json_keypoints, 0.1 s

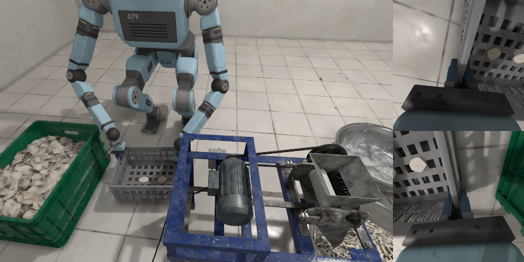R 459 -193 165, 16 6 -99, 11 -99 -4, 11. L 483 202 160, 13 2 -99, 11 -99 -1, 10. Camera 1260 394 1195, -72 -10 -68, -13 99 -1
{"right": {"points": [440.7, -199.8, 283.4, 457.6, -177.9, 165.7, 461.1, -208.4, 164.5]}, "left": {"points": [468.4, 199.6, 279.4, 485.2, 187.2, 160.3, 481.8, 217.0, 160.5]}}

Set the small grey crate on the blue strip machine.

{"right": {"points": [445.6, -204.8, 323.8, 464.0, -184.0, 206.6, 466.4, -203.8, 205.2]}, "left": {"points": [473.1, 199.3, 316.4, 491.0, 191.0, 197.6, 488.7, 210.9, 197.6]}}
